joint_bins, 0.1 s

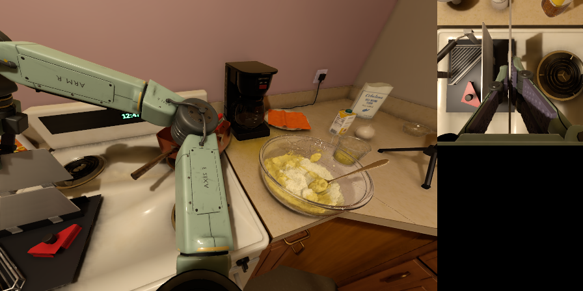R joints 16 111 -64 91 -64 84 -5, 615 379 1124, 0 50 -87, 100 0 0, 2. Torso joints 617. Base. Camera 238 -25 1359, 75 -23 -62, -30 -95 0

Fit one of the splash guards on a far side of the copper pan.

129 130 135 121 127 137 128 1 128 128 128 128
